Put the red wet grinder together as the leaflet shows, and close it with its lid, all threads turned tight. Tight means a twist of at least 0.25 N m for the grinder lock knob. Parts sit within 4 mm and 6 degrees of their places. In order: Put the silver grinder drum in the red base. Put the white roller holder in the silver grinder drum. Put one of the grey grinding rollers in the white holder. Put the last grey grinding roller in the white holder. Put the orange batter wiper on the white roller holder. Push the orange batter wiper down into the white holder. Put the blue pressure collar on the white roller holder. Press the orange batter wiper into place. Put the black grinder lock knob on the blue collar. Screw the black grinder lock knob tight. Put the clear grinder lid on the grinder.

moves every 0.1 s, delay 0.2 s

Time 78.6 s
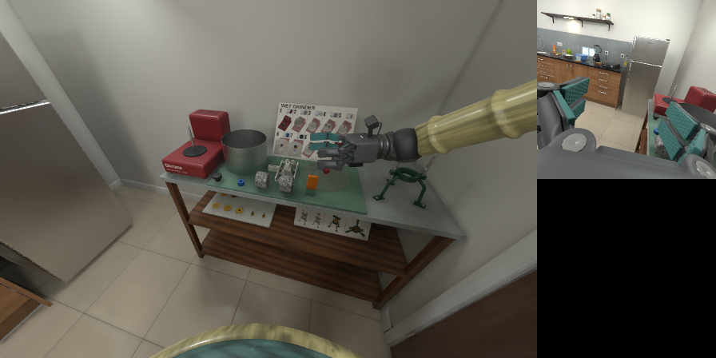C537 R525560356400507505506514599112e613479267 E515537

hold
R499499500
R499496500e500496500
R500492500e500492500
R500488500e500488501
R499485500e500484501
R499481500e500481501
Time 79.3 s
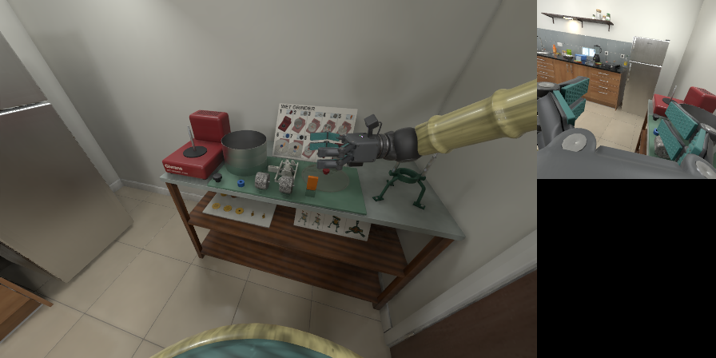C537 R525560356400506505506514599112e613478267 E515537

R500478500e500479499
R500475500e500478497
R499475500e499478497
R499478500e500479499
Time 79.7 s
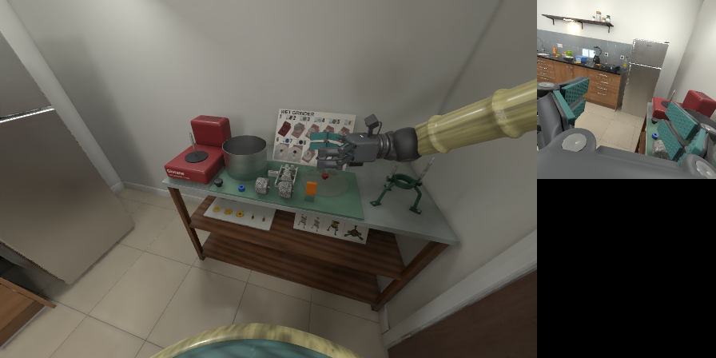C537 R525560356400506505506514599112e613479266 E515537

R500479500e500479500
R500479500e500479500
R499479500e500480500
R499481500e500481500
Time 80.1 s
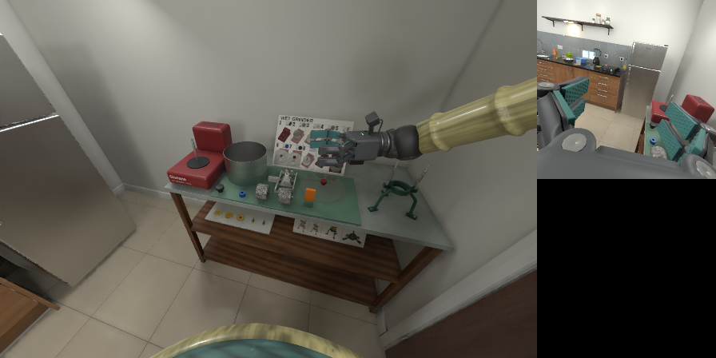C537 R525559356400507505506514599112e613478266 E515537

R500482500e500481500
R500482500e500481501
R499480500e500480500
R499480500e500480500
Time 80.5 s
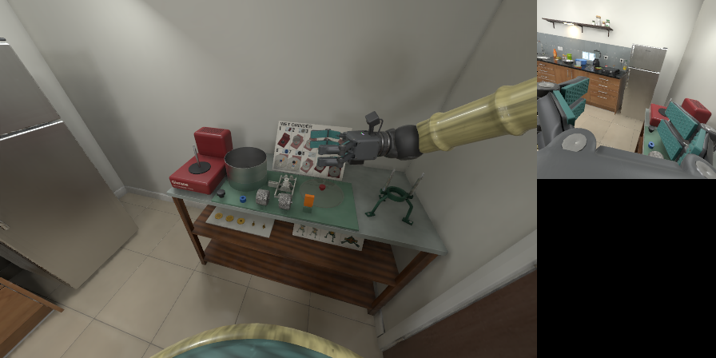C537 R525559356400507505506514599112e613478266 E515537

R500480500e501480500
R500479500e501480500
R500480500e500480500
R499481500e500480500
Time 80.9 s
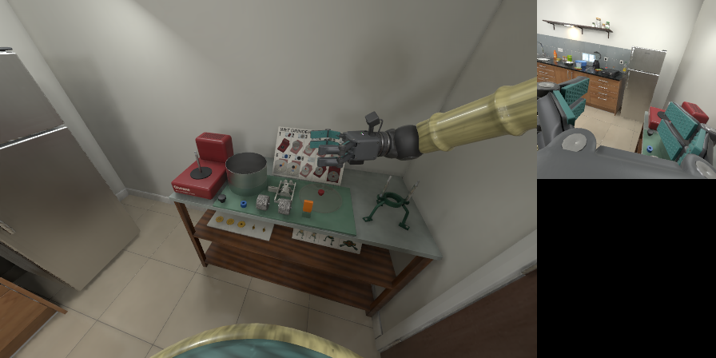C537 R525559356400507505506514599112e613478266 E515537

R499481500e500480501
R499479500e500479500
R500478500e500479499
R500480499e500480500
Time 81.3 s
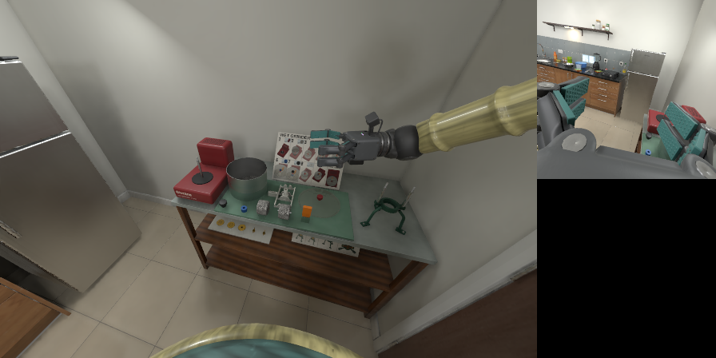C537 R525559356400507505506514599112e613478266 E515537

R499480499e500480500
R499480500e500480500
R500480500e500480500
R500480500e500480501
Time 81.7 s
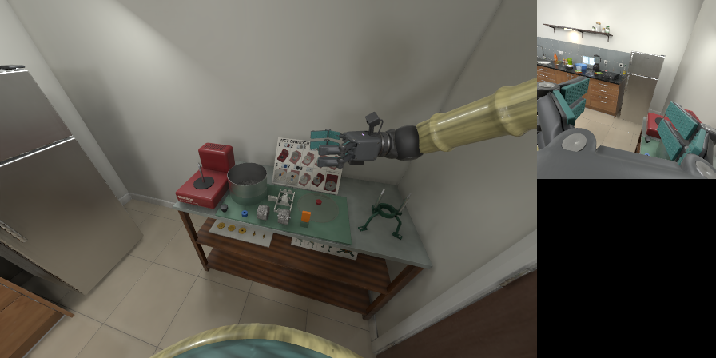C537 R525559356400507505506514599112e613478266 E515537

R499479500e500480501
R499480500e500480501
R499480500e500480500
R500480500e500480500
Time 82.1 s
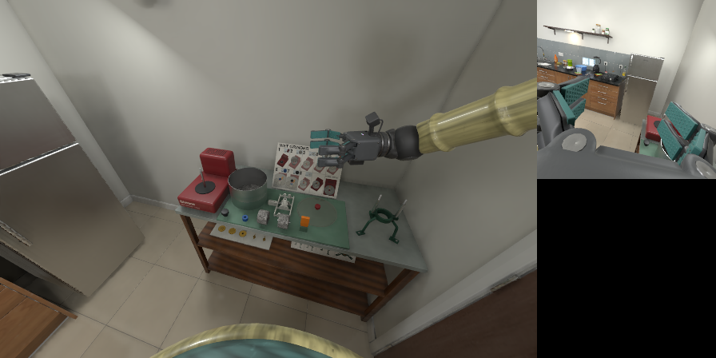C537 R525559356400506505506514599112e613478266 E515537

R500479500e500480500
R499481500e500480501
R499484500e501481503
R499488500e501484503
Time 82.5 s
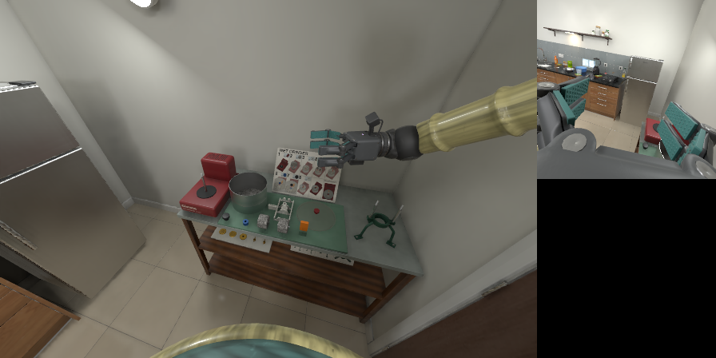C537 R525559356400507505506514599112e613477266 E515537

R500491500e500490502
R500495500e500495500
hold
hold
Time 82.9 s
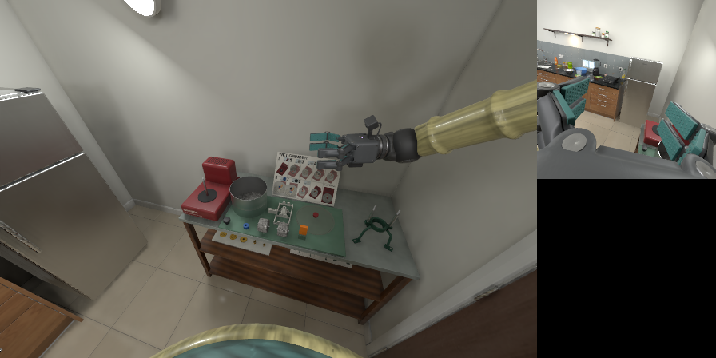C537 R525561356400507505506514599112e613479267 E515537

hold
B501500503
B502500510
B504500520
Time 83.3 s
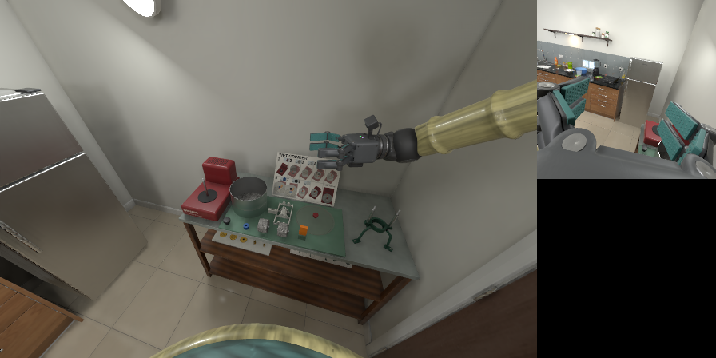C537 R525561356400507505506514599112e613479267 E515537

B506500532
R498500502 B508500542
R497500502 B510500551
B512501559
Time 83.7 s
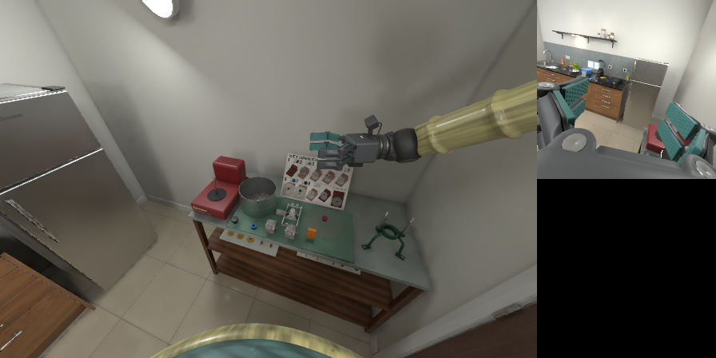C537 R525560356400506505506514599112e614479265 E515537

B514501566
B515501570
B516501574
R498500500 B516501577
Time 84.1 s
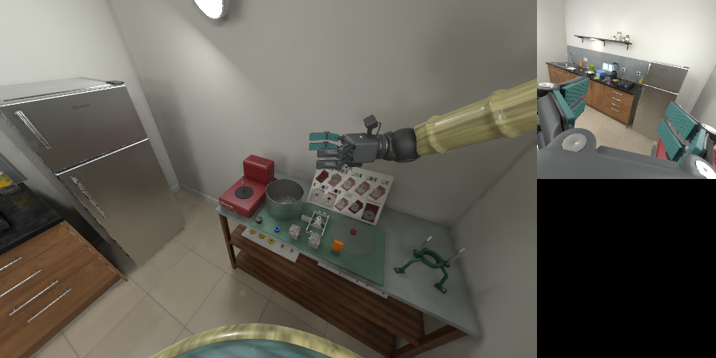C537 R525560356400507505506514599112e614479263 E515537

B516501578
B516501578
B515501575
B515501571
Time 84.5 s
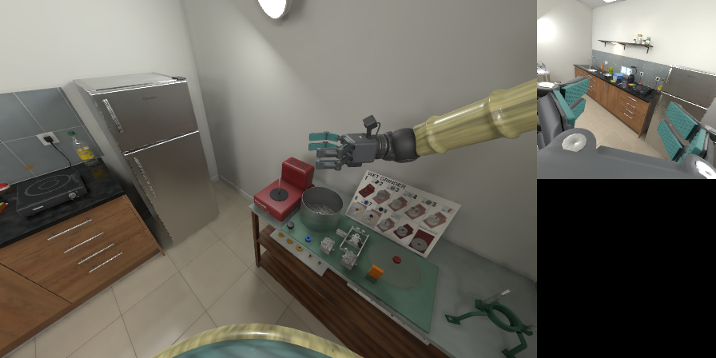C537 R525561356400507505506514599112e614479263 E515537

B514501566
R500499499 B512501558
B510501550
B509501541
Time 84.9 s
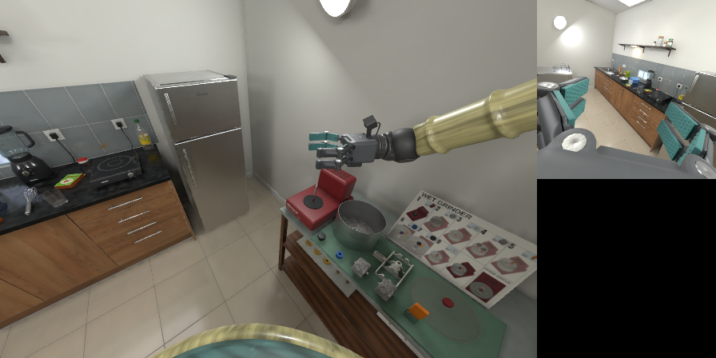C538 R525561356400507505506514599112e613479267 E515537

B507500531
R501500499 B504500521
B502500511
R501499498
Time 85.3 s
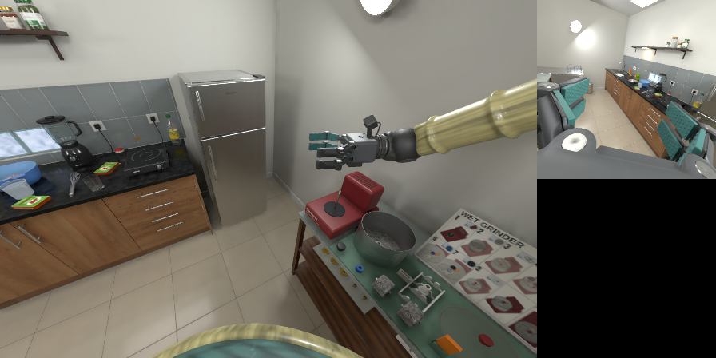C538 R525561356400507505506514599112e614479265 E515537

hold
hold
hold
hold
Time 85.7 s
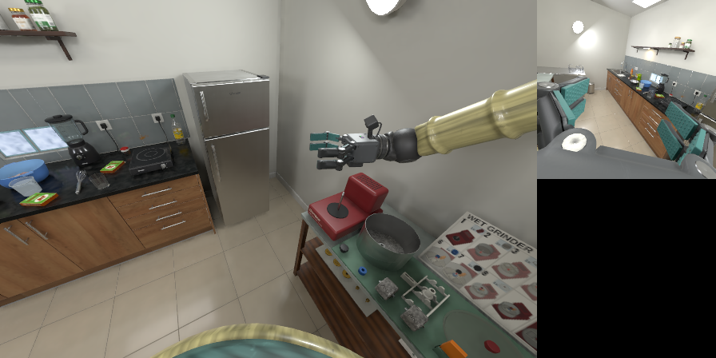C537 R525561356400506505506514599112e613479267 E515537

hold
hold
E489503
E464510
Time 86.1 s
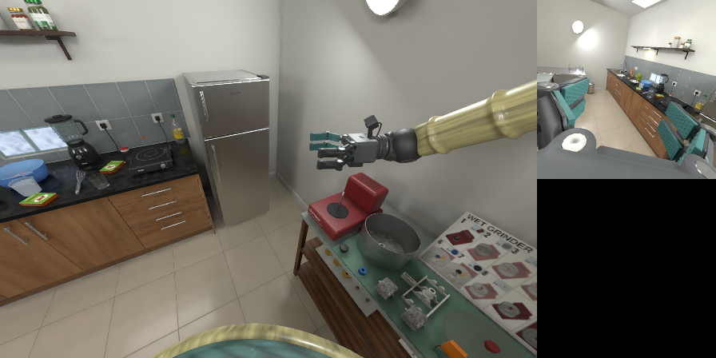C537 R525561356400507505506514599112e613479267 E515537

E430519
E398527
E375533
E366536
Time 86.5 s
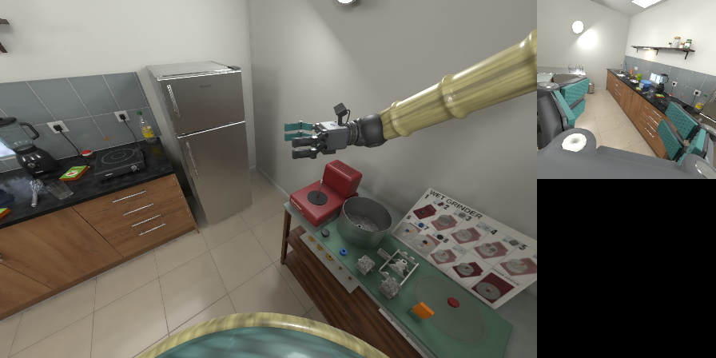C540 R502560360401507487488514598112e605478288 E505540

E371535
E391530
E423521
hold
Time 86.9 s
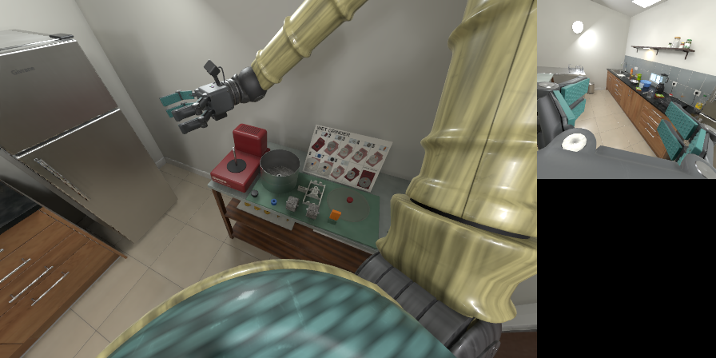C549 R431557344424507436437514576112e556475339 E472549

hold
hold
hold
hold
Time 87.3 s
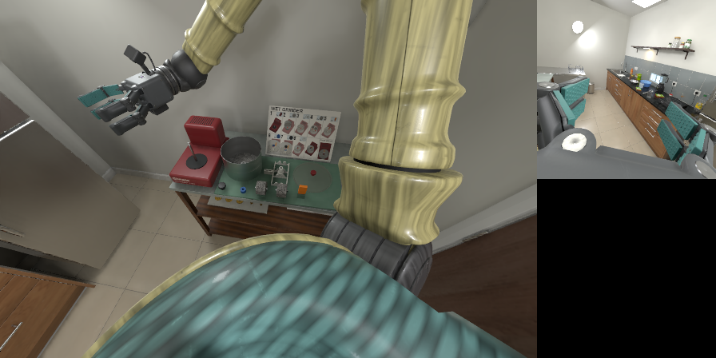C552 R410555329438507422423514562112e534474349 E461552

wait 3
R498501502501501500500
R494502506501503501500
R489503510502505501500
R486505516504507501500
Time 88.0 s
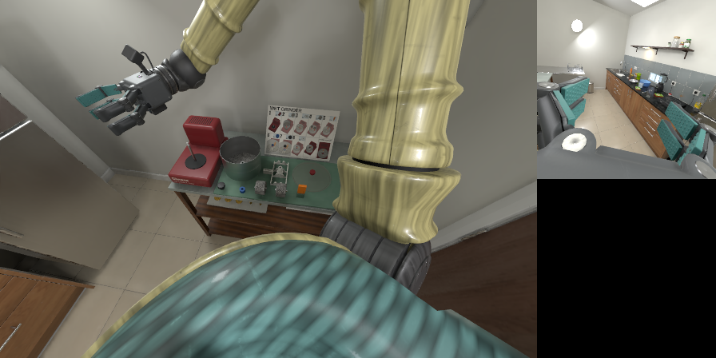C552 R408556331437507423424513564112e533474350 E461552

R482507521505509502500
R479509525506511502500
R477511531507513502500e498507508
R476513537508515501500e499508510
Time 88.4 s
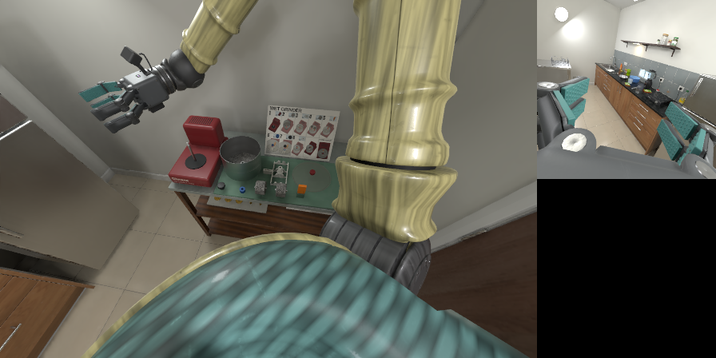C552 R402558338429510431431507572112e532475351 E461552

R475515543509517500500e497508510
R476517549511518499500e496508510
R477521553512519498500e496510511
R480523557512520496500e495511511
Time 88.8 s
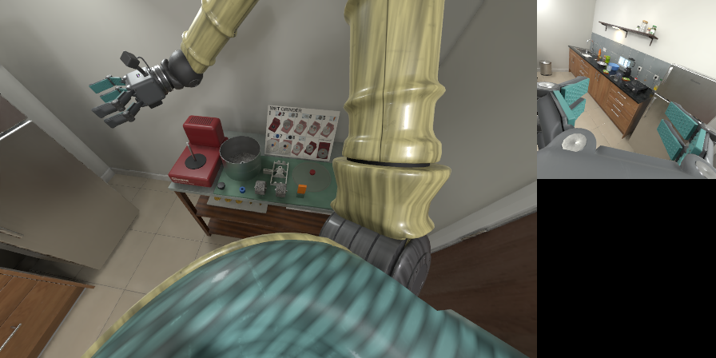C552 R390566358414518453451494587112e529480356 E461552

R484527560511521494500e495511511
R489529563512521492500e495512512
R495532564512520489500e495513513
R501534563511519487500e495513513
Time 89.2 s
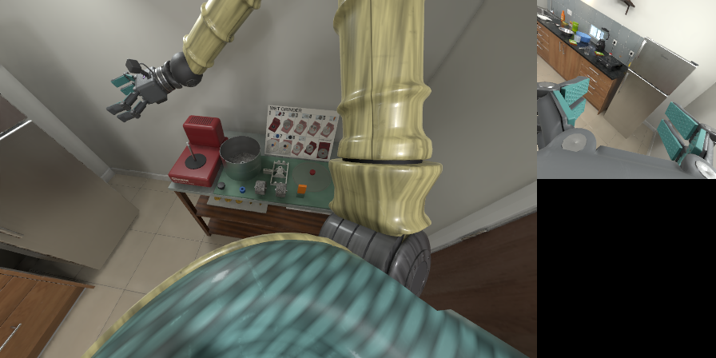C552 R383576380407529480474483595112e527483360 E461552

R506537561510518485500e494514513
R512539558508517483500e494515513
R518540554507516481500e494515512
R523541548505514480500
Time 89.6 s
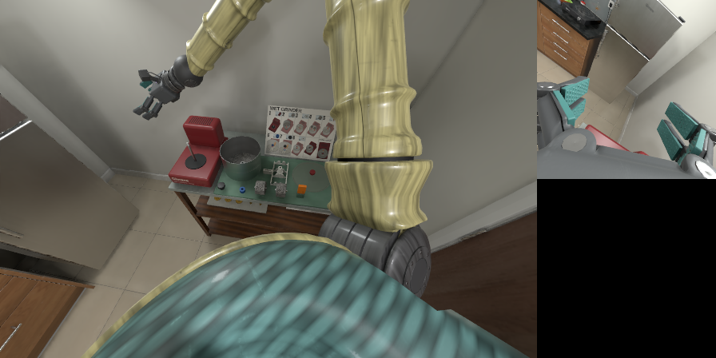C552 R384592407413549510494471595112e524490366 E461552

R527541542503512479500e490512508
R530540536501510478500e485508504
R531539528499508478500e487510505
R532536520497506479500e489512507
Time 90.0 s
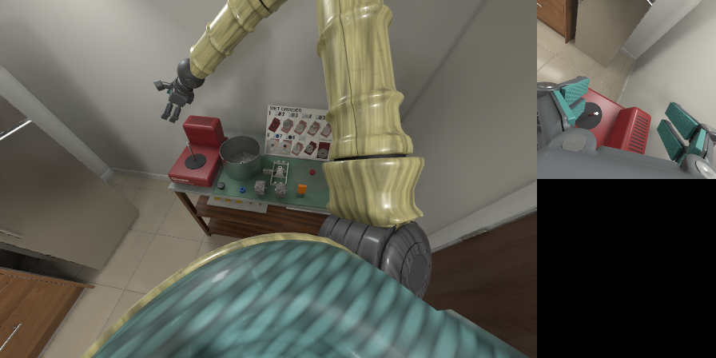C552 R394610427435571528502465594112e523498373 E461552

R533534515496505479500e491512508
R533531510494504480500e492513508
R531528504492502482500e493513507
R528524500492501484500e494512507
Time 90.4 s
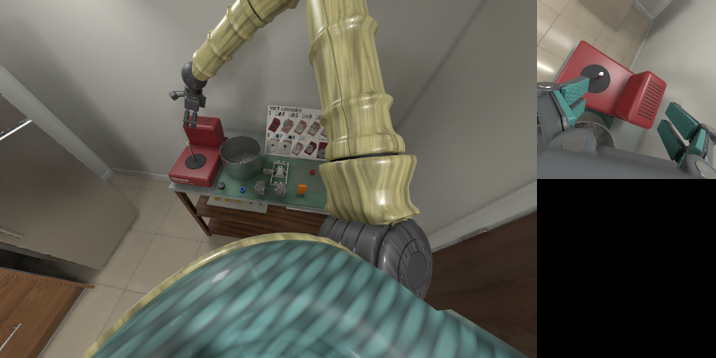C552 R409625436462588528499470595112e519504377 E461552

R525520497492500485500e494512507
R523517495491500487500e495511506
R521515494491499489500e496510505
R518512494492499490500e496509505
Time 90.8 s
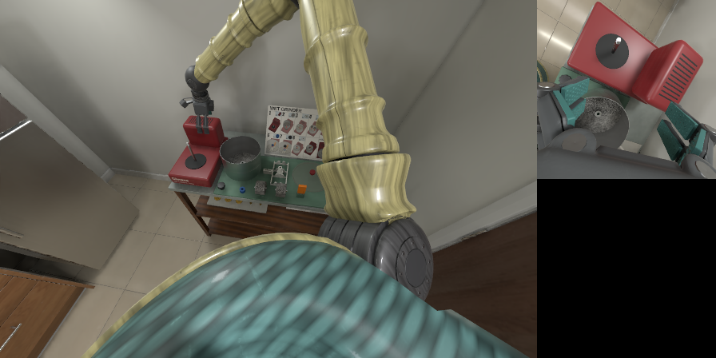C552 R422636436486598514494485599112e517511381 E461552

R514509494493499492500e497508504
R510506494494499494500e497506503
R508504495495499496500e498505502
R505502497497499497500e499503501
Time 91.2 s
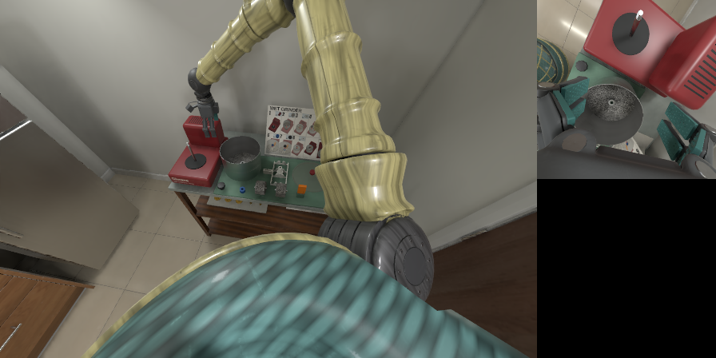C552 R428640433496600504491495600112e516514382 E461552

R503501498498500498500
hold
hold
hold
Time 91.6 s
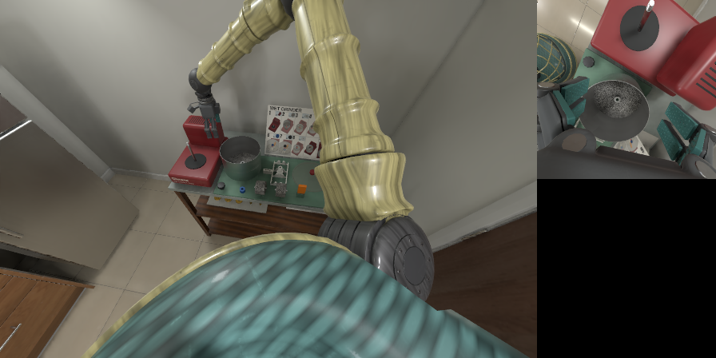C552 R430641432500600500491500600112e516515383 E461552

hold
hold
R499500499
hold
R499499499
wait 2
R500510500500500500460
R500522500500500500460
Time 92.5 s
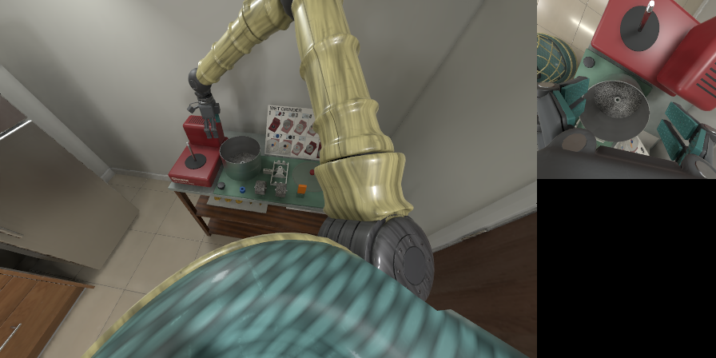C552 R430641432500600500491500600112e516515383 E461552

R500532500501500500460
R500536500501500500460e488516506
R500532499500500500462e489515505
R500524499
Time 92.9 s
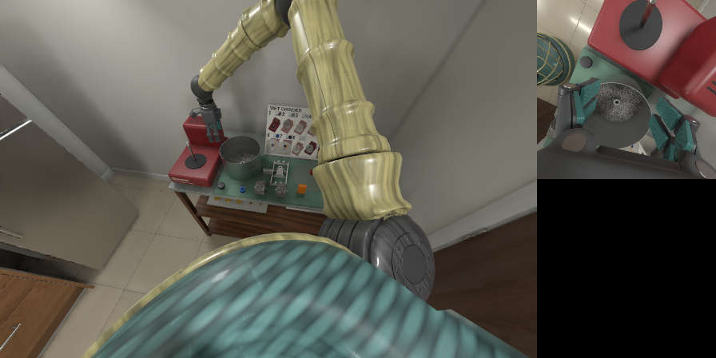C552 R430649432500600500491500600075e514520385 E461552

R500516499
R500511499
R500507500
R500504500
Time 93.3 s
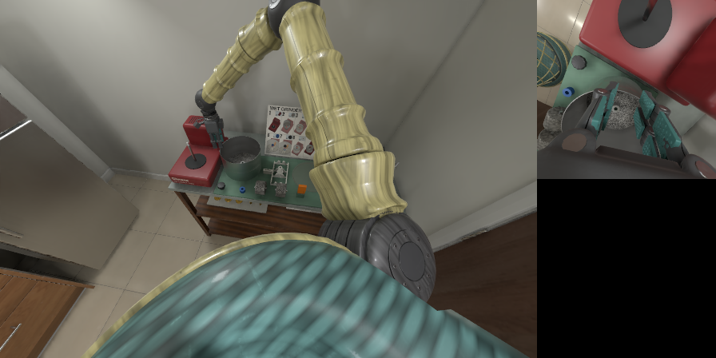C552 R430661432500600500491500600037e510526387 E461552

R500502499
hold
hold
hold
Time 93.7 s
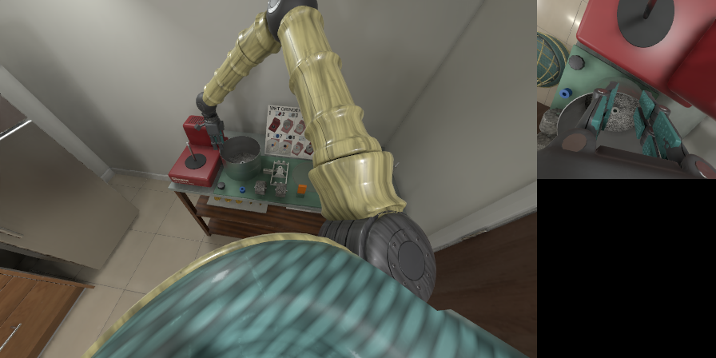C552 R430664432500600500491500600037e509527387 E461552

R501508497
R502517494
R502521495
R501519498
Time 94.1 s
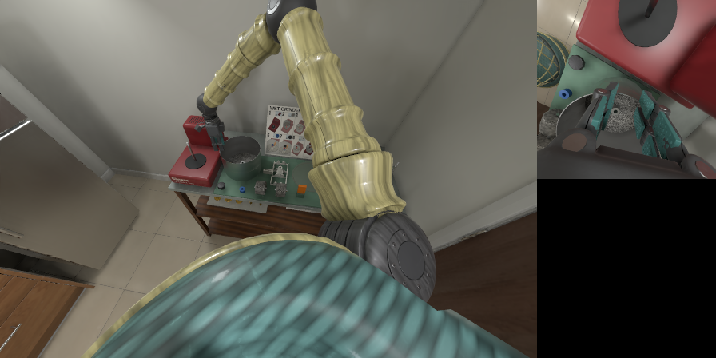C552 R430666431500600500491500600037e509528388 E461552

R500519499e492510502
R500519499
R499516499
R500513499
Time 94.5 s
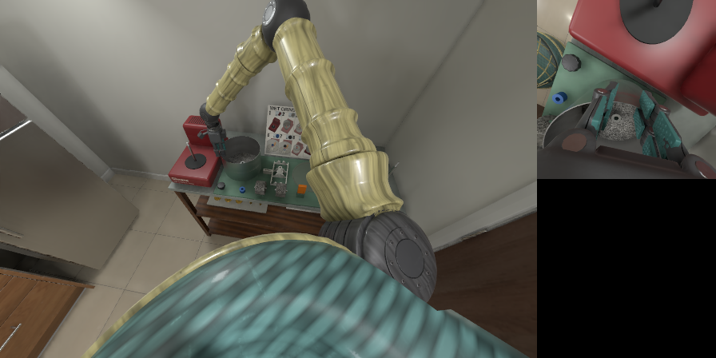C552 R431675430500600500491500600037e506532389 E461552

R502507500
R504502500501500500540
R505501500501500500540
R507502500500499500540
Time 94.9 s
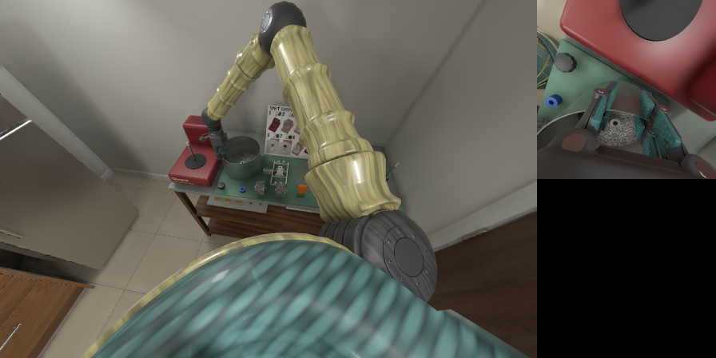C552 R431680430500600500491500600037e505536390 E461552

R507501499499499500540
R504500500500500500534
R502499500
hold
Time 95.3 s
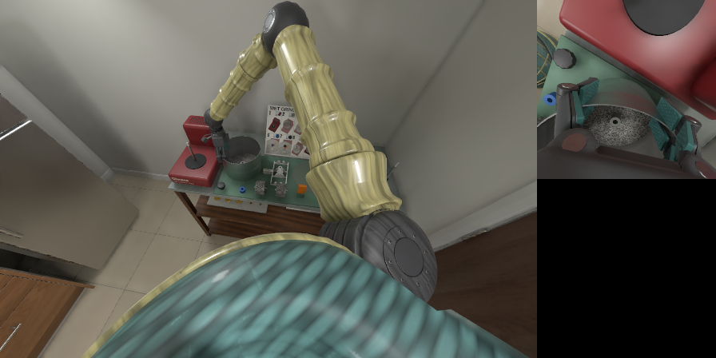C552 R433681430499600500491500600092e507536390 E461552

hold
hold
hold
R501498500
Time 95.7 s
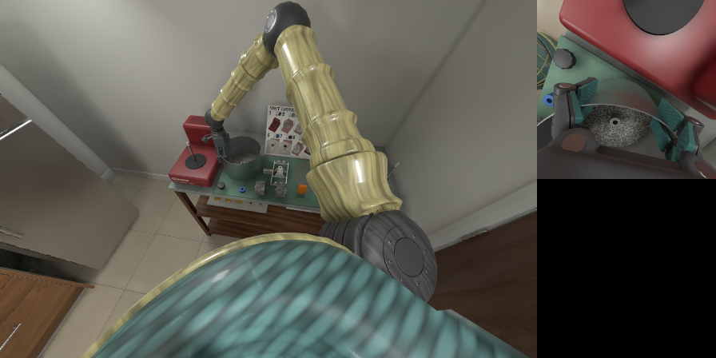C552 R434681430498600500491500600094e508536390 E461552

hold
hold
hold
hold
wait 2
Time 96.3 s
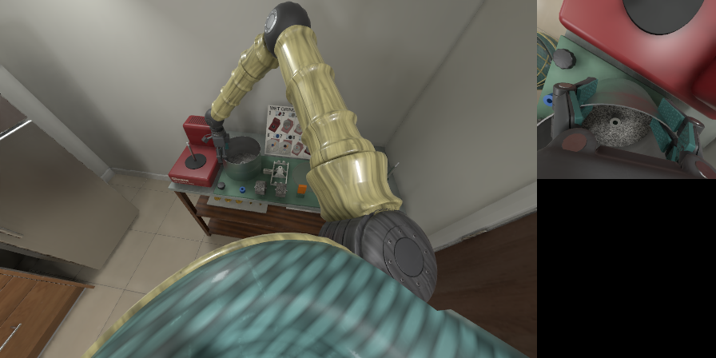C552 R434681430498600500491500600094e508536391 E461552

hold
hold
hold
hold
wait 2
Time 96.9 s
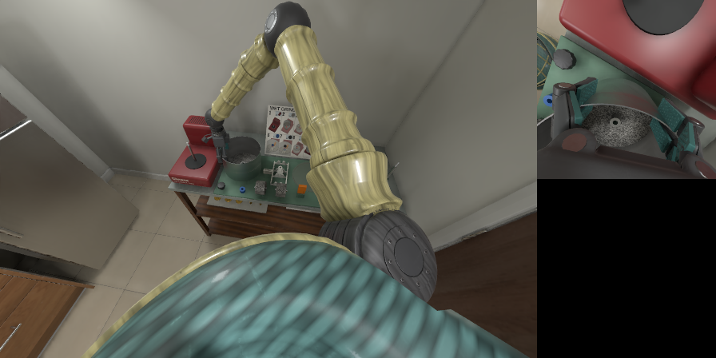C552 R434681430498600500491500600094e508536391 E461552

hold
hold
hold
hold
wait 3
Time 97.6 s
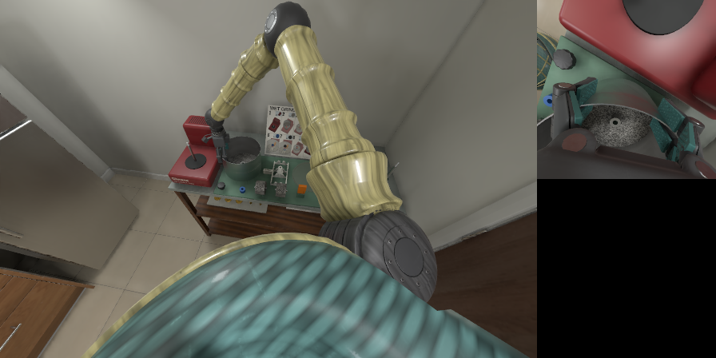C552 R434681430498600500491500600095e508536391 E461552

hold
hold
hold
hold
hold
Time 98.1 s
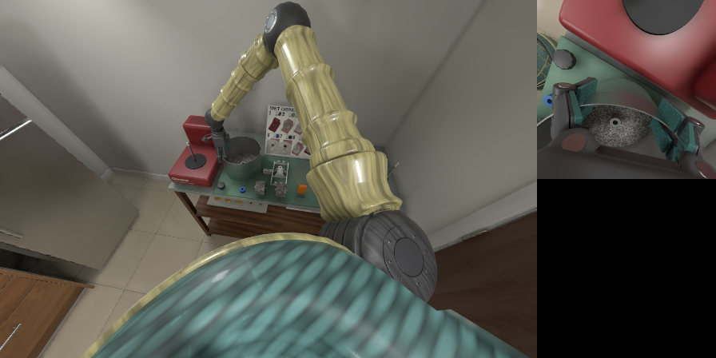C552 R434681430498600500491500600095e508536391 E461552

hold
hold
hold
hold
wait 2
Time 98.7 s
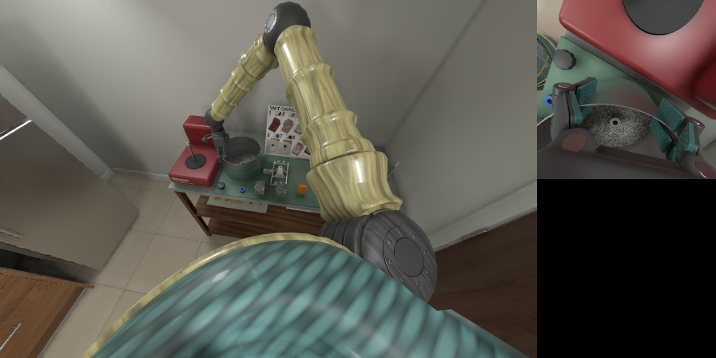C552 R434681430498600500491500600095e508536390 E461552

hold
hold
hold
hold
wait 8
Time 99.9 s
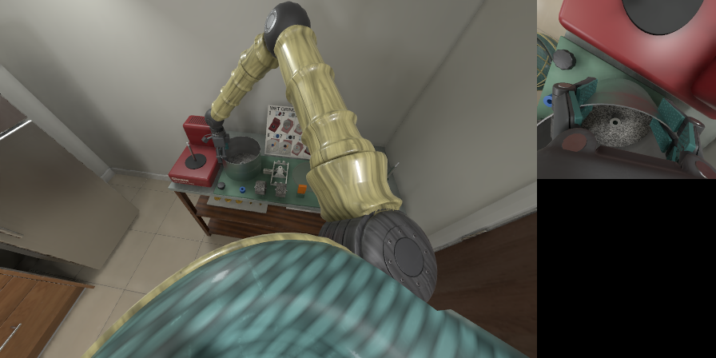C552 R434681430498600500491500600095e508536391 E461552

hold
hold
hold
hold
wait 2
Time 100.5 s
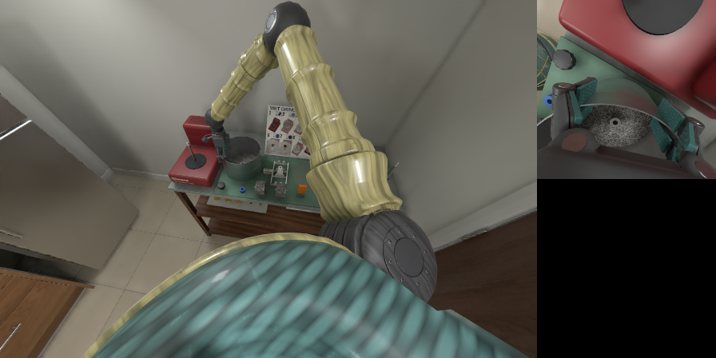C552 R434681430498600500491500600095e508536391 E461552

hold
hold
hold
hold
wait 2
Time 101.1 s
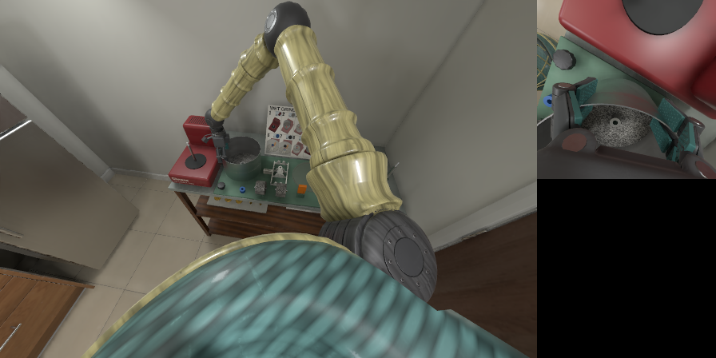C552 R434681430498600500491500600095e508536391 E461552

hold
hold
hold
hold
hold
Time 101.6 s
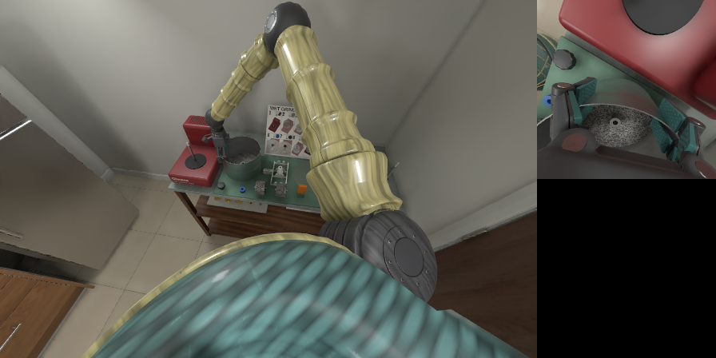C552 R434681430498600500491500600096e508536391 E461552

R501496500
R501490500501499495500
R501481500501499493500
R496467499501500493500
R490455497e489473487
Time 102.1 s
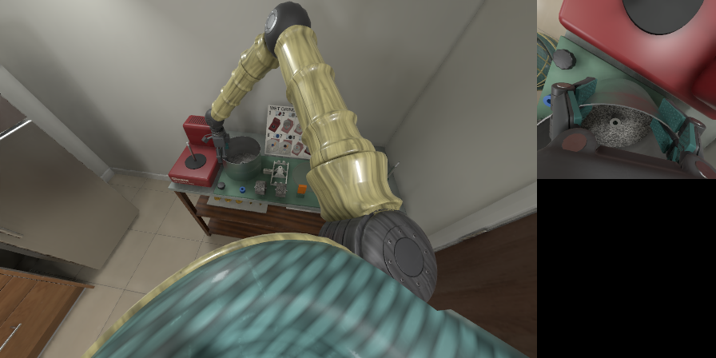C552 R434681430499600500491500600096e508535389 E461552

R486449496e490470485
R485446497501501495500e492470485
R486446497e492471485
R486446498e492472484
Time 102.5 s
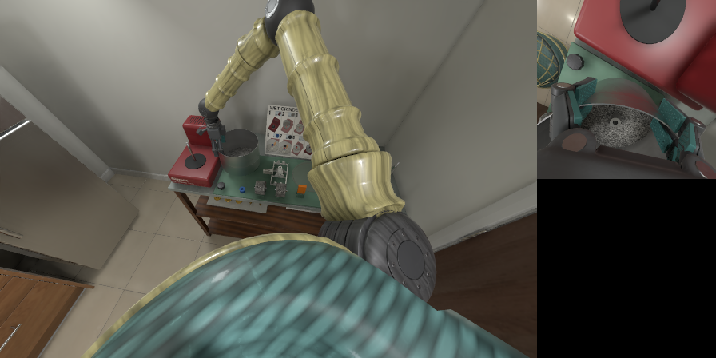C552 R431667430500600500491500600096e508528387 E461552

R486446497502500496500e492473484
R485445497502501496500e492474484
R485445496e490476484
R485446496501501495500e489478484
